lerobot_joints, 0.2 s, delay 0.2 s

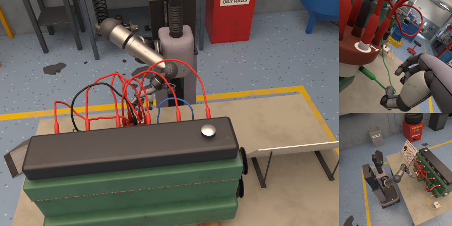R joints 153 30 42 120 -89 -100 154, 452 -197 212, 36 -22 -91, 5 -97 25, 15, tips 14 20 90, 14 59 92, 5 36 62, -8 34 56. Torso joints 582. Base. Camera 1331 -141 1102, -69 5 -72, 11 99 -4
{"j1.pos": 152.9, "j2.pos": 30.1, "j3.pos": 42.0, "j4.pos": 120.5, "j5.pos": -88.6, "j6.pos": -99.6, "j7.pos": 154.2, "grip.pos": 19, "thumb_x.pos": 13.9, "thumb_y.pos": 19.8, "thumb_z.pos": 90.3, "index_x.pos": 14.3, "index_y.pos": 59.3, "index_z.pos": 91.7, "middle_x.pos": 5.5, "middle_y.pos": 36.3, "middle_z.pos": 61.8, "ring_x.pos": -8.2, "ring_y.pos": 33.7, "ring_z.pos": 55.6, "t1.pos": 582.2, "forward.pos": 0.0, "left.pos": 0.0, "turn_left.pos": 0.0}

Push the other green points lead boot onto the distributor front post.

{"j1.pos": 162.2, "j2.pos": 37.7, "j3.pos": 52.2, "j4.pos": 136.2, "j5.pos": -86.9, "j6.pos": -100.1, "j7.pos": 148.1, "grip.pos": 19, "thumb_x.pos": 13.9, "thumb_y.pos": 19.9, "thumb_z.pos": 90.3, "index_x.pos": 14.3, "index_y.pos": 59.3, "index_z.pos": 91.6, "middle_x.pos": 5.5, "middle_y.pos": 36.3, "middle_z.pos": 61.9, "ring_x.pos": -8.2, "ring_y.pos": 33.7, "ring_z.pos": 55.7, "t1.pos": 581.9, "forward.pos": 0.0, "left.pos": 0.0, "turn_left.pos": 0.0}
